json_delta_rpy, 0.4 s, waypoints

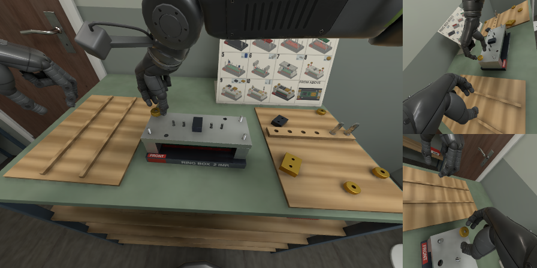R 536 78 120, 0 0 -100, 80 60 0, 39, tips 15 20 124, 24 74 125, 6 74 125, -10 40 65, -22 40 57. L 506 281 150, 1 -1 -100, -60 80 -1, 34, tips 15 -23 124, 24 -71 125, 6 -71 125, -10 -40 66, -22 -39 60. Base. Head -4 30. Camera 228 -4 336, 68 -7 -73, -7 -100 2

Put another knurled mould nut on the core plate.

{"right": {"position": {"x": -64.4, "y": -147.3, "z": 7.0}, "grip": 0.40, "index": {"index_x": 0.0, "index_y": -0.6, "index_z": 0.0}, "middle": {"middle_x": 0.0, "middle_y": -0.1, "middle_z": 0.1}, "ring": {"ring_x": 0.0, "ring_y": 0.0, "ring_z": 0.3}, "little": {"little_x": 0.6, "little_y": -1.1, "little_z": 2.3}}, "left": {"position": {"x": -0.4, "y": -0.6, "z": 0.3}, "thumb": {"thumb_x": -0.2, "thumb_y": 0.0, "thumb_z": 0.1}, "index": {"index_x": 0.1, "index_y": -0.2, "index_z": 0.0}, "middle": {"middle_x": 0.0, "middle_y": 0.0, "middle_z": 0.2}, "ring": {"ring_x": 0.0, "ring_y": -0.1, "ring_z": -0.4}, "little": {"little_x": 0.2, "little_y": 0.0, "little_z": 0.1}}, "base": {"forward": -0.1, "left": -0.1, "turn_left": 0.0}, "head": {"pan": 0.1, "tilt": 0.0}}
